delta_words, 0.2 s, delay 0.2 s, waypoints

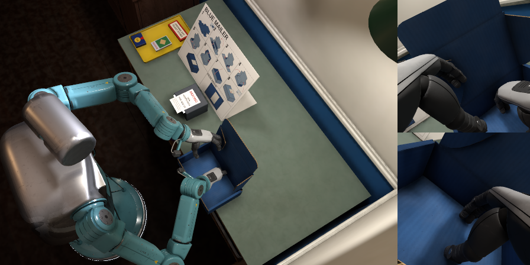R 67 1389 374, -3 99 10, 86 -3 51, 56, tips 15 11 124, 21 82 126, 4 82 125. L 48 1251 445, 25 93 -27, -92 14 -35, 75, tips 15 -2 125, 22 -91 126, 4 -91 126. Base. Camera 1407, 1 92 39, 100 -1 0

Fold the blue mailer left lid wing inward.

R left 1 down 13 tipaway 0 close 1t503502501i500500500m500501500 L left 31 up 5 near 12 tipaway 0 open 1t500500499i500501500m501497499 B500500500
